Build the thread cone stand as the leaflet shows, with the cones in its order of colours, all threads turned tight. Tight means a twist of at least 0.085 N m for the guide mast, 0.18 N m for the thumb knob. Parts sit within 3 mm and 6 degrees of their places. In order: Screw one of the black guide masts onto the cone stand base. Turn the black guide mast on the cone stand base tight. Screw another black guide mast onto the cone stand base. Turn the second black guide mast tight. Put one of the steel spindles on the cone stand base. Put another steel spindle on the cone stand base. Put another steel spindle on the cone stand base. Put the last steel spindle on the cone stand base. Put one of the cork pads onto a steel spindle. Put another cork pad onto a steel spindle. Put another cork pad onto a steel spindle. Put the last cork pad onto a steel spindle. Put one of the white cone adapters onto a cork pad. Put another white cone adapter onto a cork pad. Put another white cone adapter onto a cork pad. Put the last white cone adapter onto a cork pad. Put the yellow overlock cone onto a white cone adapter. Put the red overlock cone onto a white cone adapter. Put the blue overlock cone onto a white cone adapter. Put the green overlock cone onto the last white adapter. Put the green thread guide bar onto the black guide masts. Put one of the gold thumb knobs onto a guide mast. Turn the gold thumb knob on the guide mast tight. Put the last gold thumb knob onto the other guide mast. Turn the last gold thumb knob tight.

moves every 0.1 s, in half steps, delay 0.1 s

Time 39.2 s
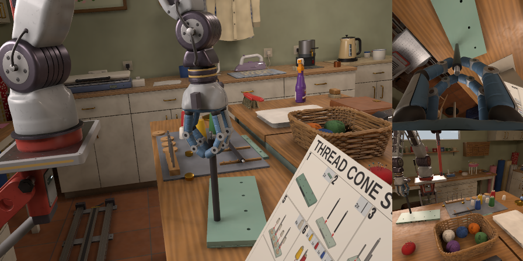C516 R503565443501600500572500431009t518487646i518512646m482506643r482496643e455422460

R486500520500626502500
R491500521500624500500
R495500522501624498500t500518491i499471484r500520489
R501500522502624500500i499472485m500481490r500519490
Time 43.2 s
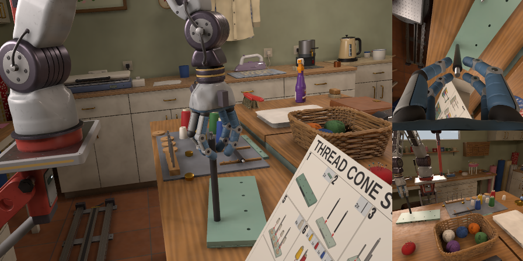C516 R509565443500600500576500565019t518482647i518517647m482517647r482483646e458424460

R511500518500374500500
R506500517500374500500
R503500520500374500500
R499500519500374500500
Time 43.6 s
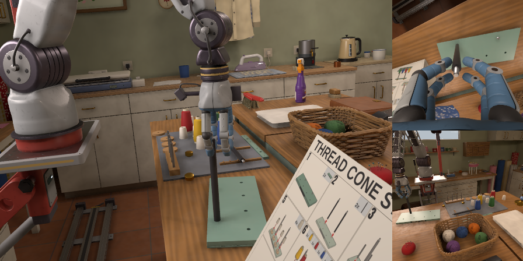C516 R511565447500600500499500600019t518482647i518517647m482517647r482483646e459424462

R494500518500374500500
R492500516500378500500
R491500513500396500500
R492500508500420500500
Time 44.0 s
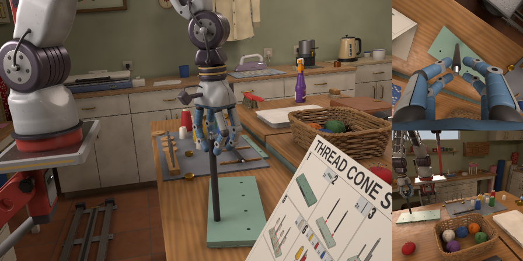C516 R509565450500600500426500567019t518482647i518517647m482518647r482483646e458423464

R495500505500454500500
R499500502
hold
hold
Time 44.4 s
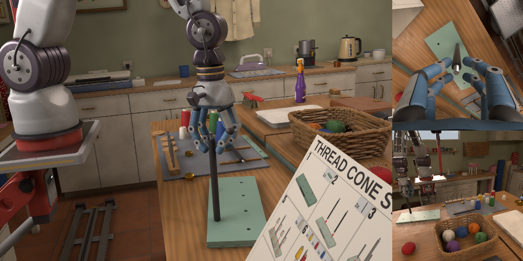C516 R509565451500600500414500551019t518482647i518517647m482517647r482483646e458423464

hold
R500500500500504500500t500502500i500498500m500498500r500501500
R500500500500508500500t500505500i500495500m500495500r500505500
R502500500500510500500t500505500i500495500m500495500
R502500500500510500500t500499500i500495500m500495500r500505500
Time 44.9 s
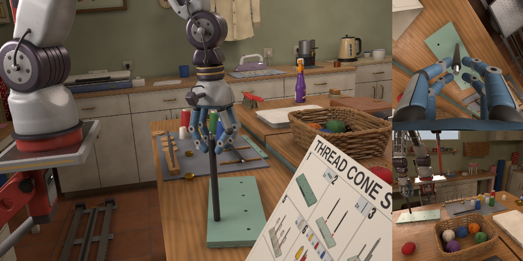C516 R509565450500600500417500555013t518485647i518514647m482513647r482487647e458423464

R500500500500512500500t500505498i500494498m500494498r500505498
R501500498500514500500t500514494i500482492m500483492r500517492
R505500495500534500500t500523489i500473484m500474484r500526485
R506500492500558500500i500472484
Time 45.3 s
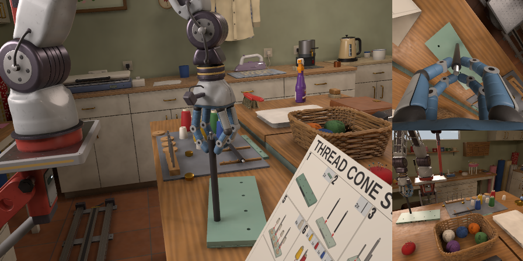C516 R509565450500600500424500565009t518486646i518512646m482505643r482494643e458423464

R508500490500588500500t500521490i500472485m500480489r500520489
R507500486500610500500i500473486r500519490
R504500483500622500500m500481490
R499500480500624500500t500520491i500474486
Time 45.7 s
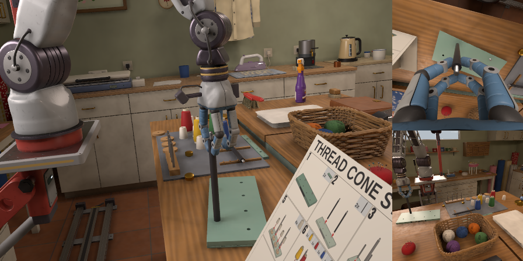C516 R511565447500600500484500599009t518487646i518512646m482505643r482495643e459424463

R495500481500626500500m500482490r500518490
R491500482502626500500t501519491i500475487r500518491
R486500485502626500500
R483500488502626500500t501518492i500476488m500483491r500516492
